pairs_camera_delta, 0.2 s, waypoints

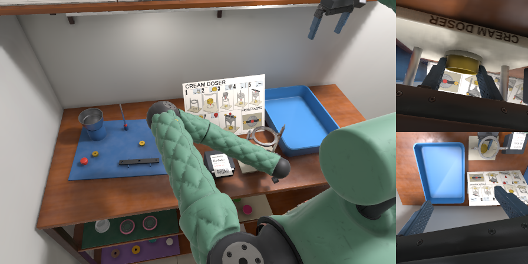R 438 -344 866, -4 66 75, -91 29 -30, 110. L 290 111 1208, -16 -15 98, -98 11 -15, 55. Base. Camera 1004, 4 -66 -75

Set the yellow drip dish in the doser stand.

R: position x=+0 y=+0 z=+0 rotation rx=+0.1 ry=+0.0 rz=+0.0 | L: position x=+0 y=+1 z=+0 grip=+15
